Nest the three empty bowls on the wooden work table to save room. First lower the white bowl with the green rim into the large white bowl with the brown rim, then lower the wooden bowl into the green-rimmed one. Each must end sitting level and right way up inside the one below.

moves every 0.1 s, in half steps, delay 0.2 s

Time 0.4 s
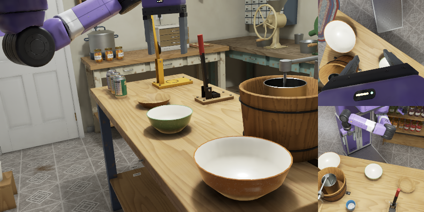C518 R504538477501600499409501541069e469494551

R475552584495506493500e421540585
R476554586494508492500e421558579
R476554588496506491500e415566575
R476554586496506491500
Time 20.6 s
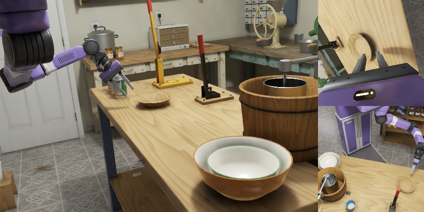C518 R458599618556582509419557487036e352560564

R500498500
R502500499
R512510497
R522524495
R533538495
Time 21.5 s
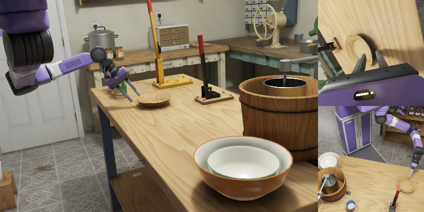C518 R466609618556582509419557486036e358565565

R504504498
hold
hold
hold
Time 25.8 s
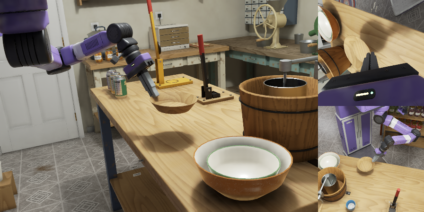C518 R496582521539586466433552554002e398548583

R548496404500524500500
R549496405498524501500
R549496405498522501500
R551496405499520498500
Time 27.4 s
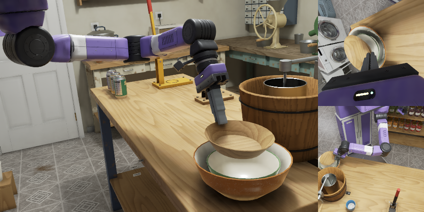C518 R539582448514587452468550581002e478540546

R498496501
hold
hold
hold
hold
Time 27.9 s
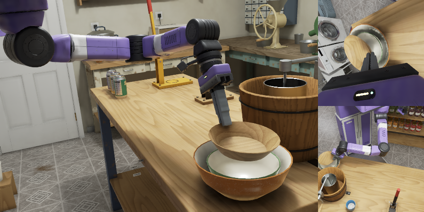C518 R540582447514587452469550581002e479540545

hold
R496496502
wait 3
R497510499497500499500
R497526499496500495500
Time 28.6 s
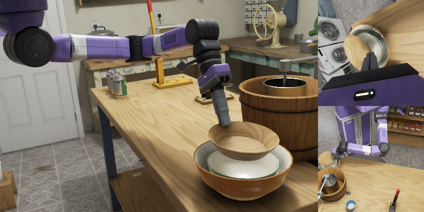C518 R540582447514587452469550581002e478540545

R500538500497500493500
R500544500499502492500
R497538499498502494500
R498528501
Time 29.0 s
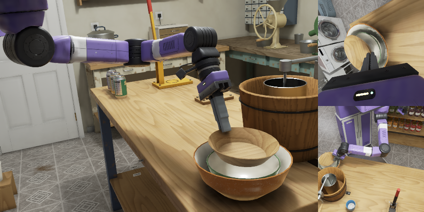C518 R540589447517585450471552580002e476546547

R500520500
R497516499
R497508499
hold
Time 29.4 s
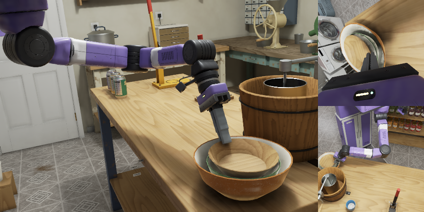C518 R540596447518585450472553580002e475549547

hold
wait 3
R499496498
hold
hold
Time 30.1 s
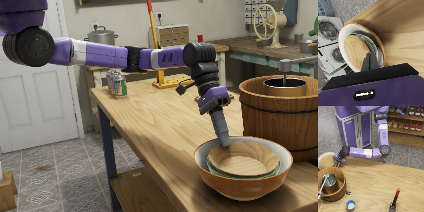C518 R540597447518585450472553580002e475550547

hold
R497498499500500500510
R497498499500500500506
R499496498508500503507
R498500501523500508500
R499500498533500510506
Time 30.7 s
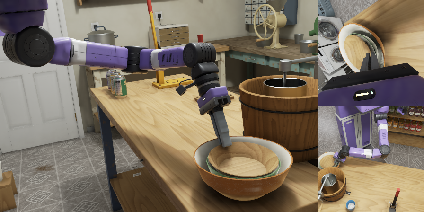C518 R540597447517585451472552580011e476548546

R497500499535500511500
R498502501537500510503
R500502500537500510500
R497496503528498510506
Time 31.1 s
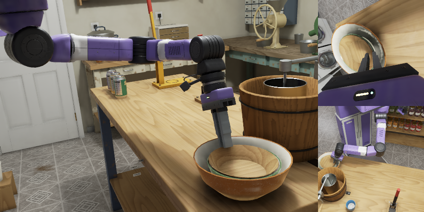C518 R540598447509596473468529590016e486536533

R495486509
R495472513
R493452514
R492434512502502499540
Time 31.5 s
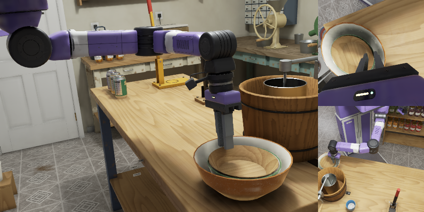C518 R539596448504599488466512593022e490530528

R495422513502502499540
R495424513500500500540e497468508
R494434511500500500540
R494450507501500502528
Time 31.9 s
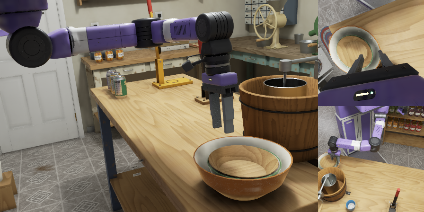C518 R538582451505599489467512594072e489521530

R496464506
R497480503
hold
hold
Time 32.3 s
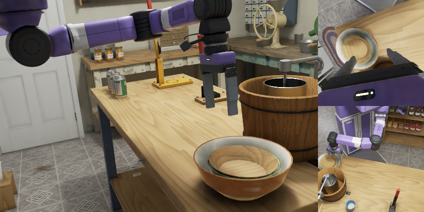C518 R538572453504599489467512594110e488517530

hold
hold
hold
hold
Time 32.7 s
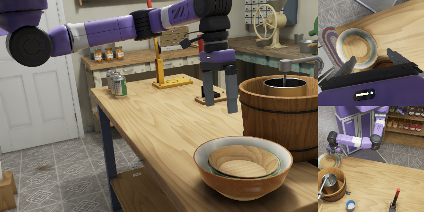C518 R538572453504599489467512594110e489517530

hold
hold
hold
hold
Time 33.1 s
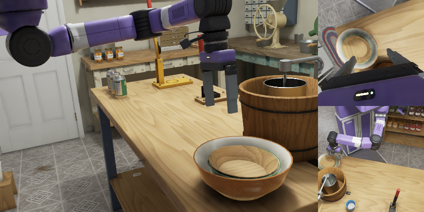C518 R538572453504599489467512594110e489517530

done
